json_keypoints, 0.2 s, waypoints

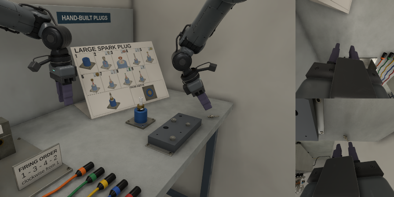R 425 -487 62, -12 -53 -84, 95 -31 7, 25. L 440 40 112, 0 0 -100, -85 -52 0, 33. Base. Camera -300 -93 387, 91 -19 -36, -20 -98 1
{"right": {"points": [439.2, -423.5, 162.2, 404.3, -480.4, 60.1, 446.5, -494.4, 63.2]}, "left": {"points": [440.6, 40.0, 232.0, 418.0, 25.7, 112.1, 463.0, 53.4, 112.0]}, "base": [0.0, 0.0, 0.000]}

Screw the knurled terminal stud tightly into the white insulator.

{"right": {"points": [432.7, -445.6, 145.9, 403.8, -511.5, 47.4, 448.1, -516.6, 47.9]}, "left": {"points": [440.1, 40.6, 232.5, 417.5, 25.0, 112.7, 462.5, 52.6, 112.2]}, "base": [0.1, -0.1, 0.001]}
